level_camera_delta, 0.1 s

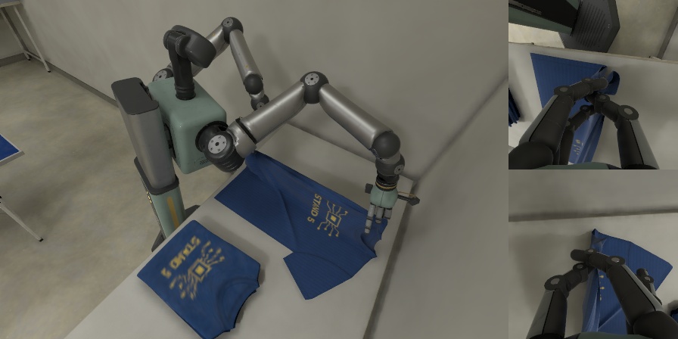R 490 728 474, 25 95 -18, -54 -1 -84, 0, tips 0 -6 144, 23 -21 135, 0 12 147, -23 78 145. L 39 805 857, -11 98 -18, 54 21 81, 0, tips 0 -1 141, 23 10 139, 0 -17 148, -23 8 142. Base. Camera 942, 5 74 67, 100 -7 0

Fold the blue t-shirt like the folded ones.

R511512509500500500499t500527481i500501500m500471486r500501500 L507508506496500502500t500479485i500501500m500523491r500507496 B500500500
